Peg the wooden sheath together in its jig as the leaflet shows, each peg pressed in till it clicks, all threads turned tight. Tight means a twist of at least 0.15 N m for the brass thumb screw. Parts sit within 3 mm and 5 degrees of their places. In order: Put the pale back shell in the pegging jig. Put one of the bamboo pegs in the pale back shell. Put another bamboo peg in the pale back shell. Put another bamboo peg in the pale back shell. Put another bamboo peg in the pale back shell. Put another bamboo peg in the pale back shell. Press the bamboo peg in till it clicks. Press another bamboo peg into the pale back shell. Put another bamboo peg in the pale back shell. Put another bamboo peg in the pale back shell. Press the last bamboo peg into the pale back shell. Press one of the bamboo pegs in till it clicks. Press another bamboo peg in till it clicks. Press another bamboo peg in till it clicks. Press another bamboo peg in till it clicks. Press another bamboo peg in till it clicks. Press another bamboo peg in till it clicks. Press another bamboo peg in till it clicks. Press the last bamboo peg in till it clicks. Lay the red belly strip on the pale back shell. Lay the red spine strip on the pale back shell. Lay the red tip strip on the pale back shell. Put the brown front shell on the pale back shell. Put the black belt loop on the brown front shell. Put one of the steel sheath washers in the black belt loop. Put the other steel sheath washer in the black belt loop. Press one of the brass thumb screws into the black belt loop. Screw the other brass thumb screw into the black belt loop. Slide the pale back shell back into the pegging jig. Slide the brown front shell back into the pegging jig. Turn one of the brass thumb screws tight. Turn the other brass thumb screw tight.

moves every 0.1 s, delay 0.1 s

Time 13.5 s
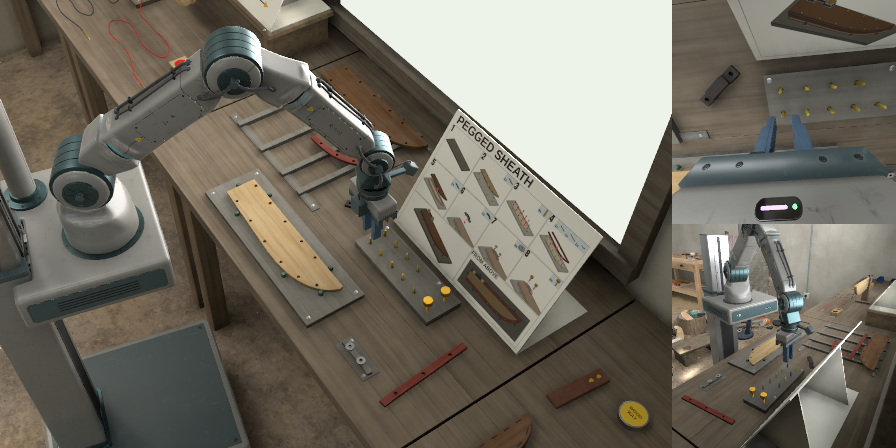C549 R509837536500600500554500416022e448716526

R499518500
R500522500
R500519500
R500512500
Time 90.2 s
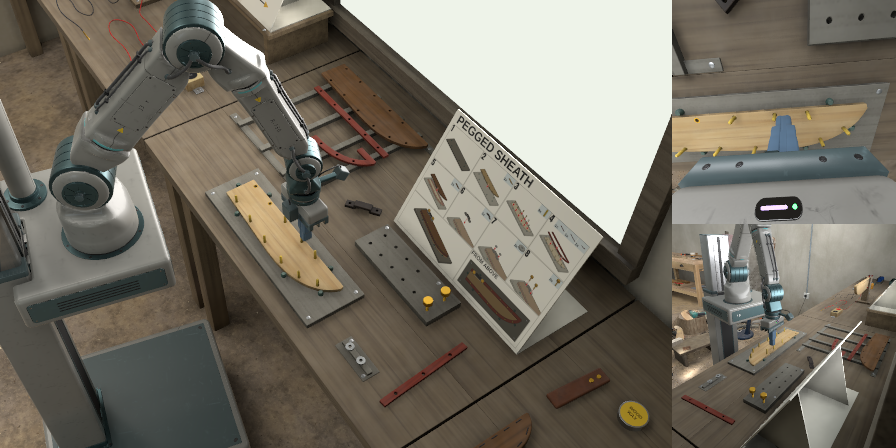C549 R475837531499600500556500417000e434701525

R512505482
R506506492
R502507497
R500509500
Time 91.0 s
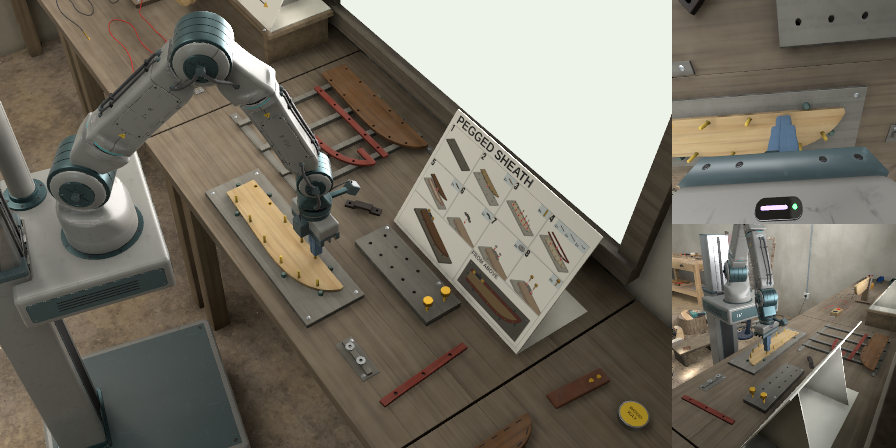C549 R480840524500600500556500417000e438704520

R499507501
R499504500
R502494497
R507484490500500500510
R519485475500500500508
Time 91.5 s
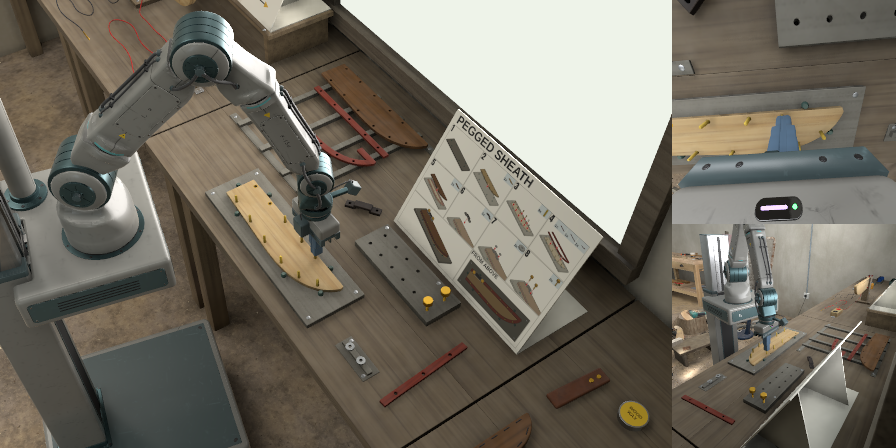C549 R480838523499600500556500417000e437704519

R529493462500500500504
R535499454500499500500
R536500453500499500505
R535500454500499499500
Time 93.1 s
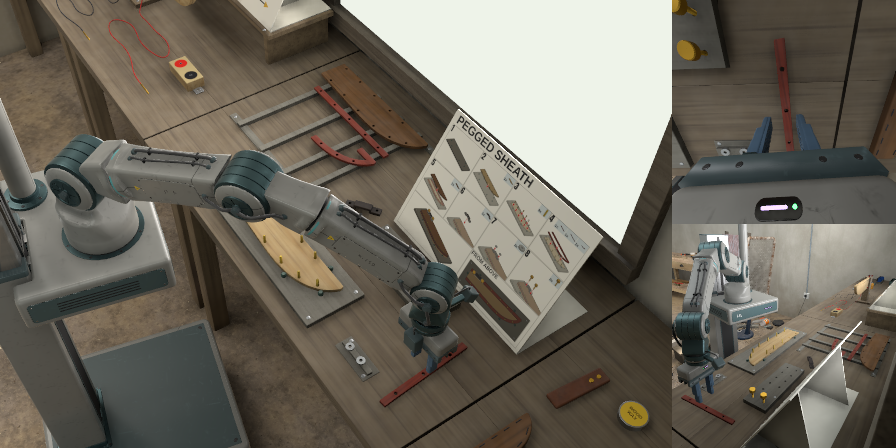C549 R533839455499600501560501420034e456745483

R501504500
hold
hold
R501509502499499500500
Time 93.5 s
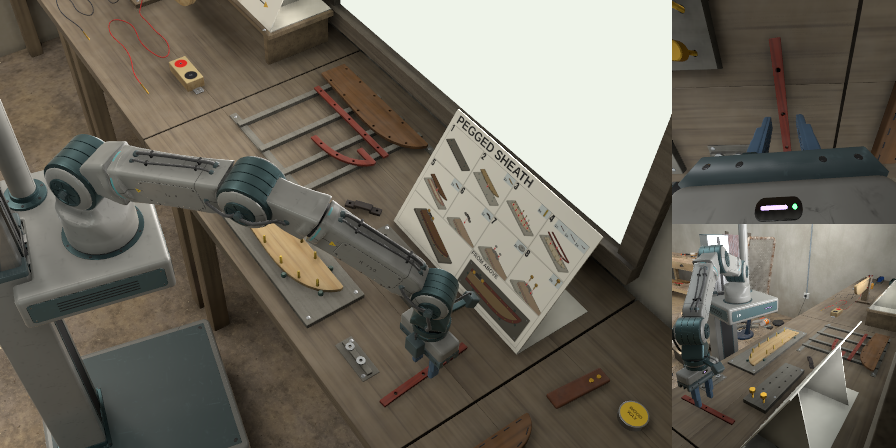C549 R533841455500600500560500420034e457748482

R501517503
R501520502
R501516500500499500500
R500510500
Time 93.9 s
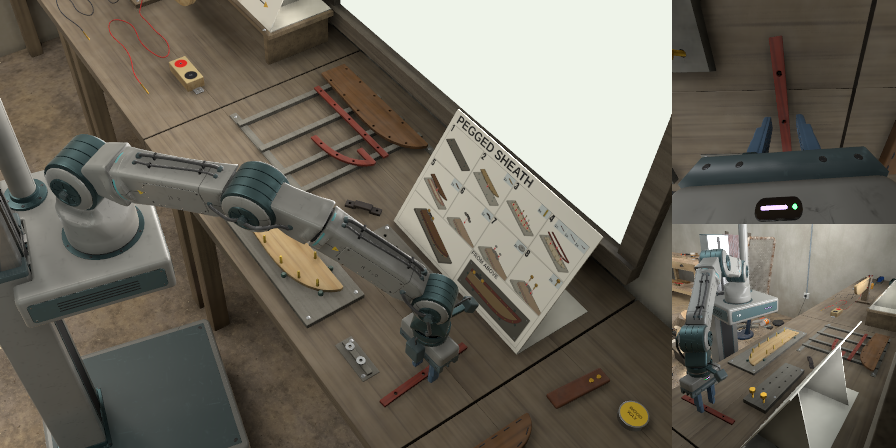C549 R534847456500600499561500421034e458752483

R500505501
hold
R500500500500500500466
hold
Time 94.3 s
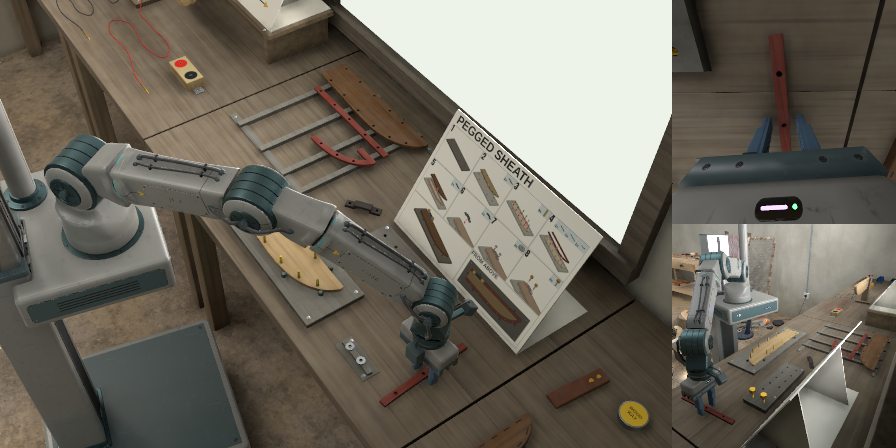C549 R534850456500600499562500421034e458754483

hold
hold
R500498500
R500487500
R499474501
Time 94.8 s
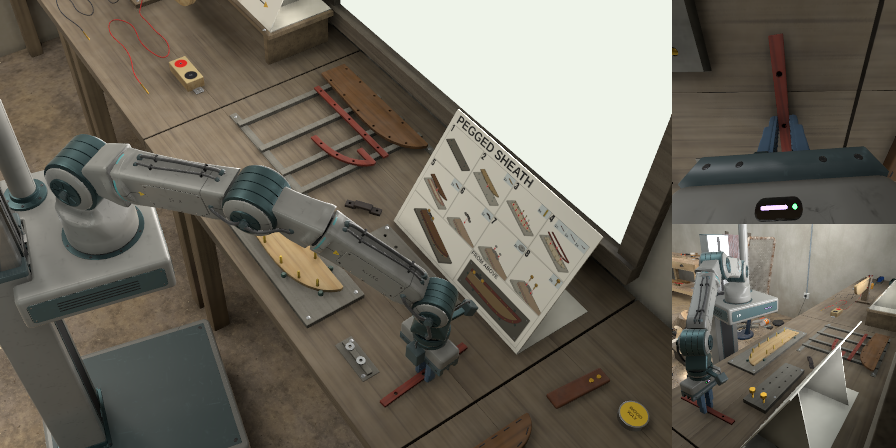C549 R534849456500600499562500421015e458754483

R495463506500498500500
R488463513500495500500
R478474524500490500500
R469489535500486501500
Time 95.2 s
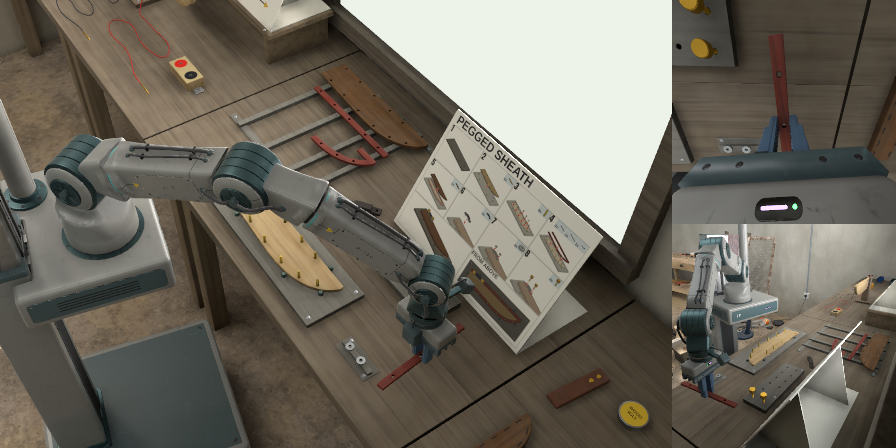C549 R531835459500600499565499424015e455742484

R464498541500483501500
R463500542500482500500
R462500541501482500500
R462500541501483501500
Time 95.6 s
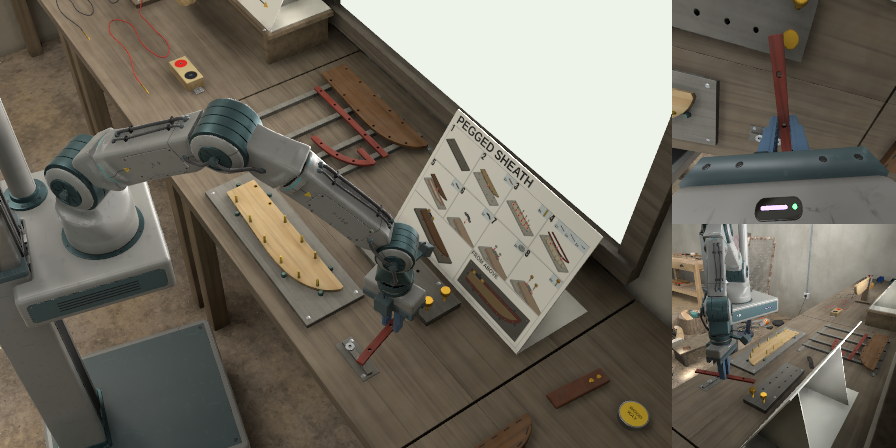C549 R516834475501600499582499442015e448723489

R463500542500483501500
R463500542500482501500
R463499542500482501500
R463500541500483501500
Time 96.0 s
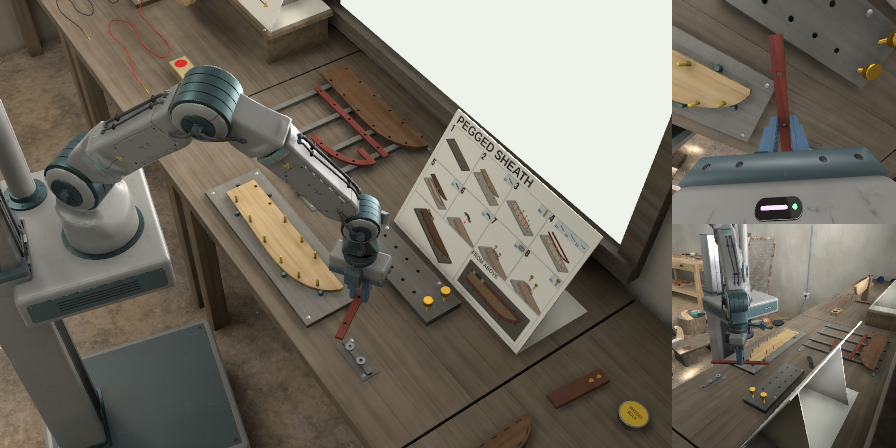C549 R500834493500600500594500465015e441712495

R464500541500483500500
R463500541501483500500
R463499541501483501500
R463500541500483501500
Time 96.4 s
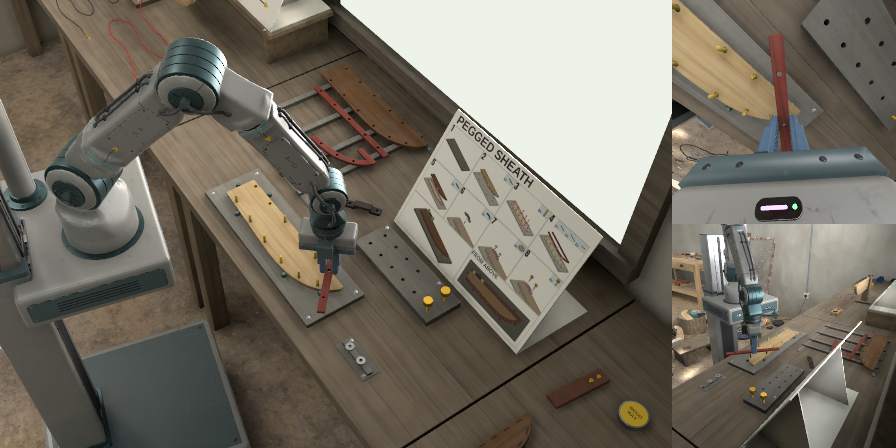C549 R485834509500600500599500488015e435704502

R463500542500482500500
R463500541500482500500
R463500541500483501500
R463500541500483501500
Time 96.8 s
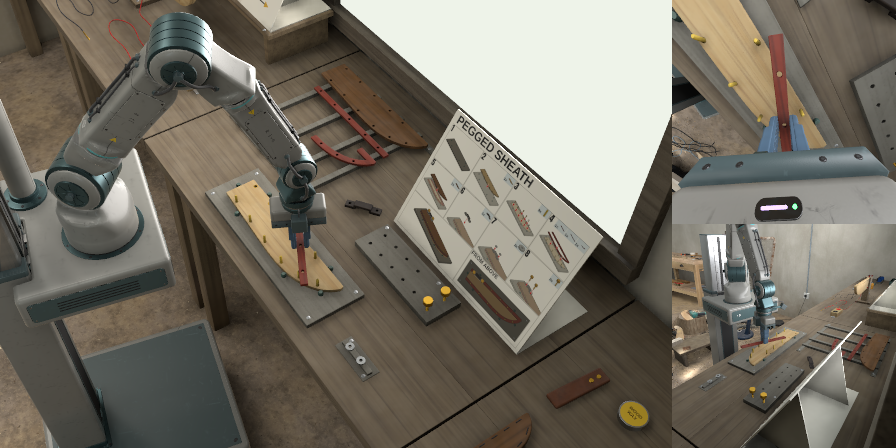C549 R469834526500600500599500514015e430698511

R463500542500483501500
R463500541501482500500
R464500541501483500500
R466501537500484501500
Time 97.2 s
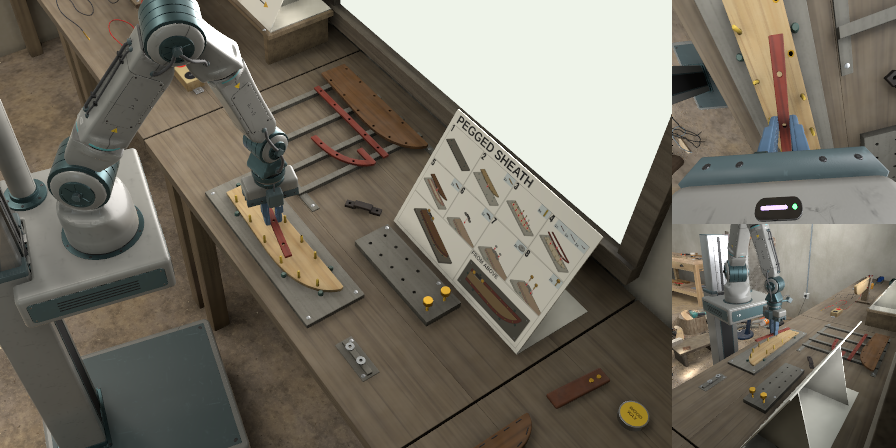C549 R454834543499600500592501538015e426695521

R475507527500488501500
R486512516500493500500
R495510506
hold
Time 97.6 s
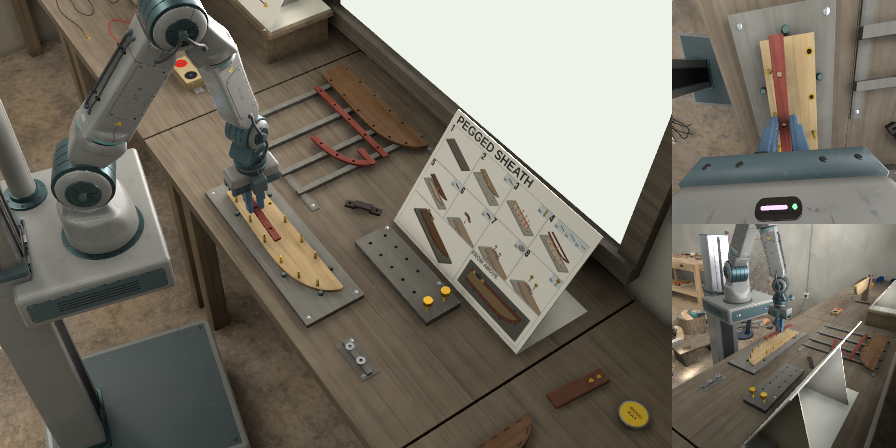C549 R445837553499600499586501552015e425695531

hold
hold
R496501498
R491502496
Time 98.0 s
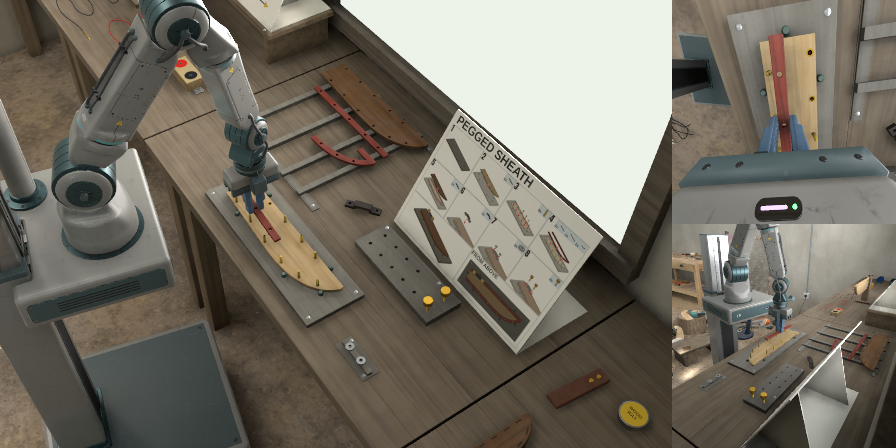C549 R445837553499600500586501551015e425695532

R491502496501500499500
R493501497
R497501498
R498502499
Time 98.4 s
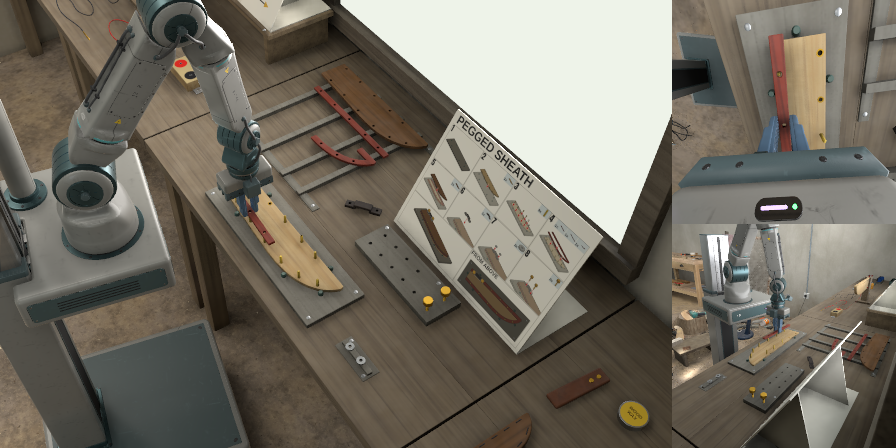C549 R442838552500600500586500551015e424695534

R500503500
R500504500
R500504499
R500504499
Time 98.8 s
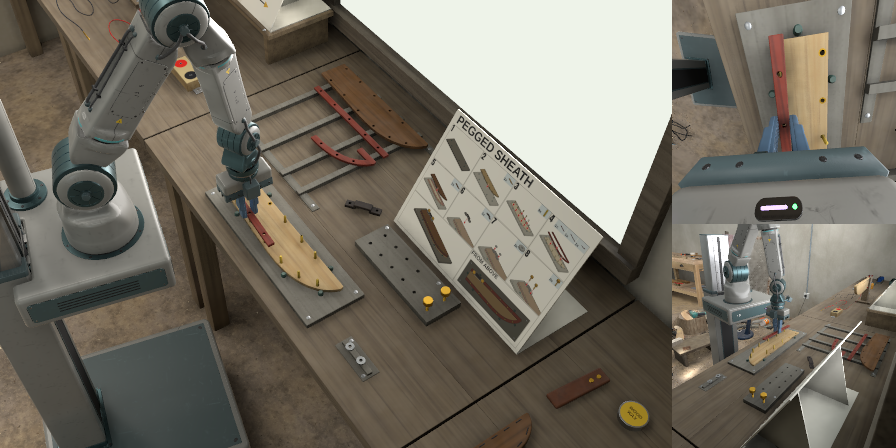C549 R441839552500600500586500551015e425695535

R500503500
hold
hold
hold
R500503500
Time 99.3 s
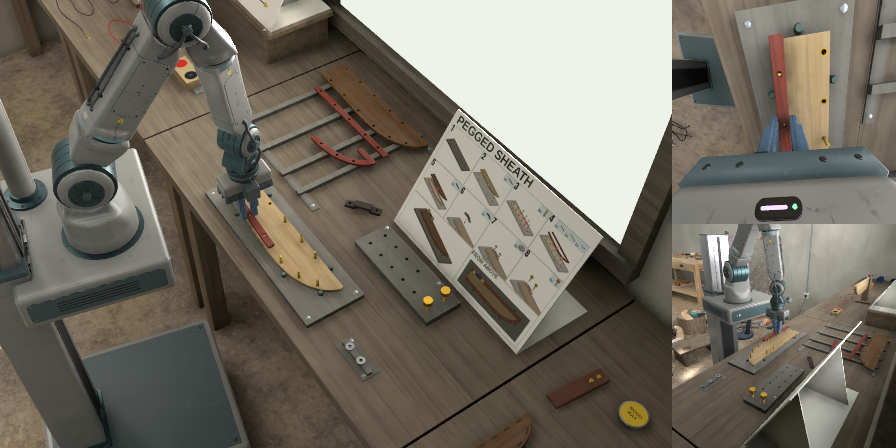C549 R441840552500600500586500551015e426696536

R500507500
R500509500
R500507500
R500505500
